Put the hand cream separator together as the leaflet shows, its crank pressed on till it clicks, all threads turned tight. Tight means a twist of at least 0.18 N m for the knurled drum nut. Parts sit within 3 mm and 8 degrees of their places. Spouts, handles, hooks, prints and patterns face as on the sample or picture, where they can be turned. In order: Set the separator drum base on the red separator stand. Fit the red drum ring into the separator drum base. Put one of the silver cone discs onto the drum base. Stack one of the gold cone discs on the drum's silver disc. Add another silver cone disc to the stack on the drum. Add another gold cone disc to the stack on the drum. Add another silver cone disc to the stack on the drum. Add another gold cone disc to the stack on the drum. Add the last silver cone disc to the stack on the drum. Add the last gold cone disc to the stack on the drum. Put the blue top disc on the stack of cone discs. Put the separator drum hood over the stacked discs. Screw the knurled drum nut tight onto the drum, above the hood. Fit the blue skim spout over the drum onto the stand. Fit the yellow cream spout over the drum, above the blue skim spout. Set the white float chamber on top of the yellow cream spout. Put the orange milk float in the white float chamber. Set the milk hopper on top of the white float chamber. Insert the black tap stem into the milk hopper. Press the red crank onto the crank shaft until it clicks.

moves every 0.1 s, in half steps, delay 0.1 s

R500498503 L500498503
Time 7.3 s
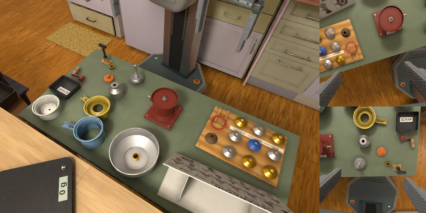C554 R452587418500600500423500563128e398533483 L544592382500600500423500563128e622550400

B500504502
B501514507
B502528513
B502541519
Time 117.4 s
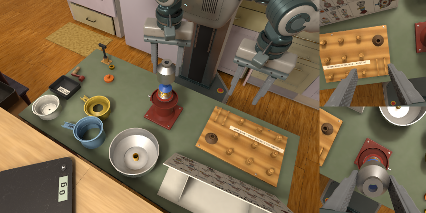C554 R506618373500600500401500516060e440554427 L564618348500600500413500549063e648552361

hold
R499514504
R499534504
R499556504
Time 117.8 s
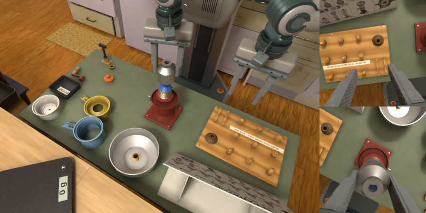C554 R506619373500600500401500516060e440554427 L564618348500600500413500549063e648552361

R499564502
R499562502
R499554502
R500546503
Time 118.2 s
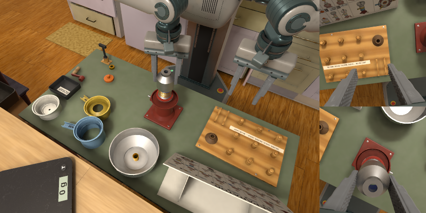C554 R506629373500600500401500516060e439560426 L564618348500600500413500549063e648552361

R499542504
R499534504
R500528503
R499524502
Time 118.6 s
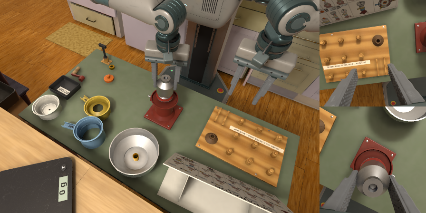C554 R506636373500600500401500516060e439565425 L564618348500600500413500549063e648552361

R499520502
R499514502
hold
hold
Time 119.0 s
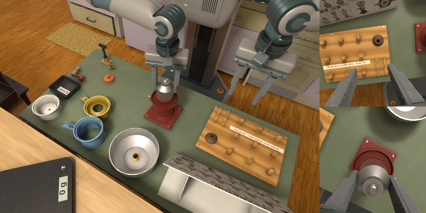C554 R506640373500600500401500516060e438567425 L564618348500600500413500549063e648552361

R500498503
hold
hold
R500500503500500500513
hold
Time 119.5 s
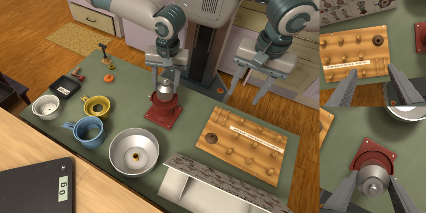C554 R506640373500600500401500516061e438567425 L564618348500600500413500549063e648552361

hold
R498498503
R498486503e502488501
R498466503
R496436505
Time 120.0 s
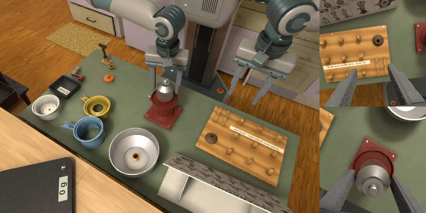C554 R506640373500600500401500516073e438567425 L564618348500600500413500549063e648552361

R493410510
R475406526
R452426554
R427464578
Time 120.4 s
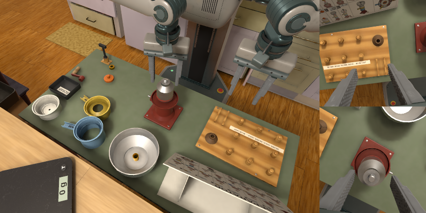C554 R505628374500600500401500516073e438560427 L564618348500600500413500549063e648552361

R415504591e410506577 L498498503
R411536593e410522580
R413556593e416534579
R417566591500500500467e418542583
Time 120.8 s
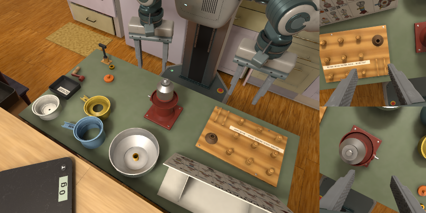C554 R492626387500600499401500516073e424558439 L564618348500600500413500549063e648552361

R419570589
R420572587
R419574585
R419576585
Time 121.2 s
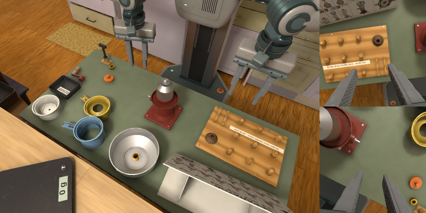C554 R478637402500600499401501516040e411566454 L564618348500600500413500549063e648552361

R419576585502500501500e445548596
R421576586
R421574586
R420572587
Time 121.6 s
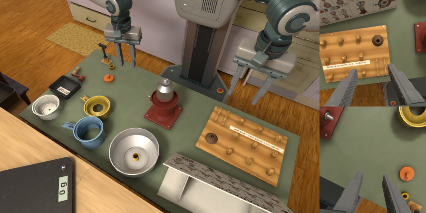C554 R465650415500600499401500516040e400574470 L564618348500600500413500549063e648552361

R418568586
R420564587
R422554584e477528620
R431542576
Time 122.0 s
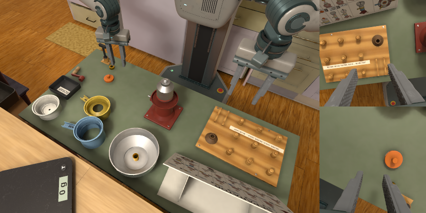C554 R452662429500600499401500516040e394582491 L564618348500600500413500549063e648552361

R443526560
R462514541
R479504522
R493500510
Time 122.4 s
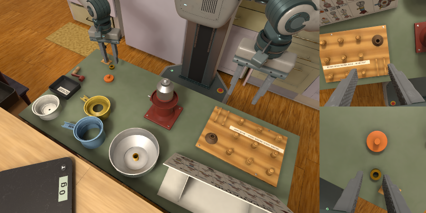C554 R441668440500600499401500516040e392585508 L564618349500600500413500549063e648552361

hold
hold
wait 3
R503498500
hold
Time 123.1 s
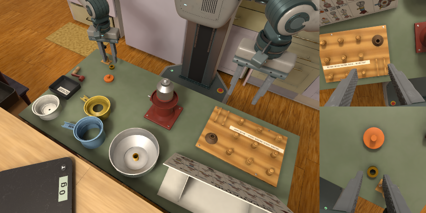C554 R440668441500600500401500516040e392585509 L564618348500600500413500549063e648552361

hold
hold
hold
R500520500
R500542500
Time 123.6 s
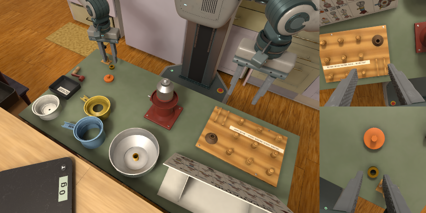C554 R441668441500600500401500516040e392585509 L564618348500600500413500549063e648552361

R500556500
R500554500
R499536502
R500518503500500500500
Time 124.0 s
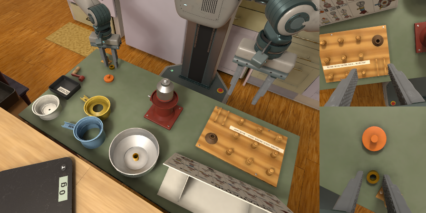C554 R440676441500600500401500516040e392589508 L564618348500600500413500549063e648552361

hold
hold
R502498501500500500479
hold
